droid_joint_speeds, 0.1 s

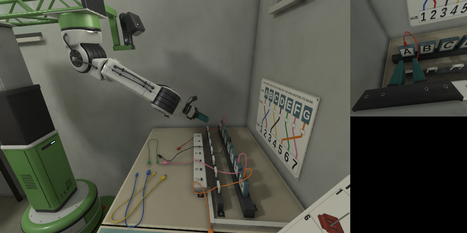R joints 17 64 -124 103 -3 -87 -64, 838 261 127, 85 1 -52, 1 -100 0, 23. Torso joints 504. Base. Camera 751 -680 514, -10 93 -36, 99 9 -6

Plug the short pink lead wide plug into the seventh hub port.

[0.66, 0.13, -0.01, 0.87, 0.78, 0.03, -0.40, 0.76, -0.001, 0.000, 0.000, 0.00]
